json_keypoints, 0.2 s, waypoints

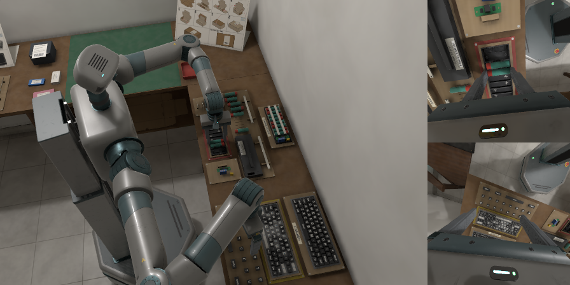R 356 -531 1050, 0 0 -100, 0 100 0, 128. L 473 17 829, 0 0 -100, -98 20 0, 66. Base. Camera 120 -959 2191, 20 57 -80, 93 -37 -4
{"right": {"points": [356.1, -531.2, 1169.9, 355.8, -605.0, 1049.8, 355.8, -457.0, 1050.0]}, "left": {"points": [472.7, 17.3, 948.8, 430.7, 25.5, 828.7, 515.2, 8.2, 828.9]}, "base": [0.0, 0.0, 0.000]}

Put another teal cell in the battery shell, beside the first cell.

{"right": {"points": [356.0, -531.0, 1169.9, 355.9, -604.9, 1049.9, 355.8, -456.9, 1050.0]}, "left": {"points": [472.5, 17.0, 949.0, 425.8, 26.2, 828.9, 519.7, 6.8, 829.2]}}
